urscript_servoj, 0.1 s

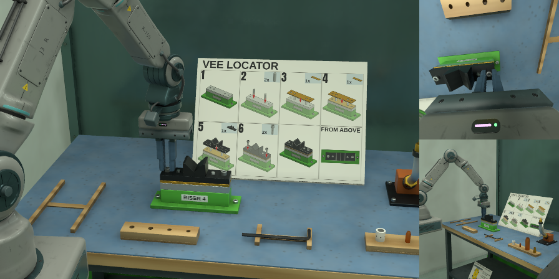R joints 26 33 -3 107 2 40 -24, 492 -232 96, 0 0 -100, 10 100 0, 12. Torso joints 539. Base. Camera -792 -426 716, 92 7 -40, 7 -100 -1
servoj([0.4551, 0.5820, -0.0484, 1.8723, 0.0413, 0.6902, -0.4276])
rq_move(227)
set_torso([0.539])
set_base([0.000, 0.000, 0.0000])

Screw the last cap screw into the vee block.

servoj([0.3535, 0.5920, -0.1782, 1.8688, 0.1555, 0.6956, -0.0150])
rq_move(254)
set_base([0.000, 0.000, 0.0004])
